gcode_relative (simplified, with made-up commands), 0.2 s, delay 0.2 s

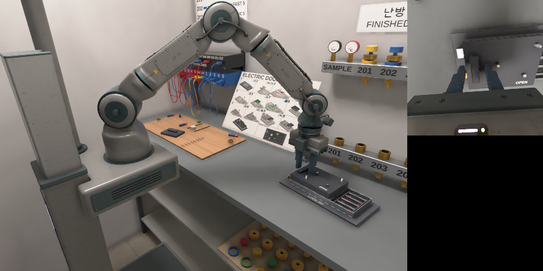R 492 -389 62, 1 0 -100, -10 -100 0, 37. Base. Camera -220 -750 511, 57 72 -40, 77 -64 -5

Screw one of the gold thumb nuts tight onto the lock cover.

G91 G1 X2.4 Y24.6 Z18.5 A0.0 B0.0 C0.2 S37.1
